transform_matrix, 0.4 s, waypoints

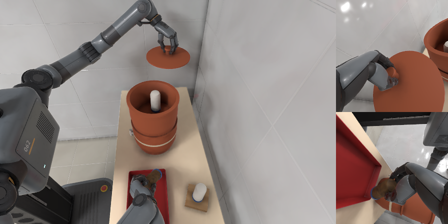R 460 -127 150, 48 62 -62, -80 60 -1, 38, tips 17 20 123, 26 77 125, 6 73 125, -14 42 56. L 656 426 427, 8 -6 -100, -81 58 -10, 19, tips 17 -29 123, 25 -65 125, 6 -64 124, -14 -58 121. Camera 471 -431 908, 15 66 -74, 98 -20 2
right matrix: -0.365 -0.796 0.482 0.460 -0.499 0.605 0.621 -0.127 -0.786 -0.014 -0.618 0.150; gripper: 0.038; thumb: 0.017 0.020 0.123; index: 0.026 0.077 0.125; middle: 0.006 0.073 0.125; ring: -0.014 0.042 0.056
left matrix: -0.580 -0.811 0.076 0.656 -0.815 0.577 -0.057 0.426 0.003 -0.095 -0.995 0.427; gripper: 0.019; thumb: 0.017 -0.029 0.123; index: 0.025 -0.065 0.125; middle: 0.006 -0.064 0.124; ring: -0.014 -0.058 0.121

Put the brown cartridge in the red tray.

right matrix: -0.353 -0.802 0.482 0.460 -0.488 0.598 0.636 -0.132 -0.798 -0.011 -0.603 0.081; gripper: 0.024; thumb: 0.020 0.055 0.111; index: 0.024 0.056 0.120; middle: 0.006 0.057 0.119; ring: -0.013 0.043 0.056
left matrix: -0.580 -0.811 0.078 0.655 -0.815 0.577 -0.057 0.426 0.002 -0.096 -0.995 0.431; gripper: 0.005; thumb: 0.022 -0.066 0.107; index: 0.023 -0.041 0.115; middle: 0.006 -0.049 0.117
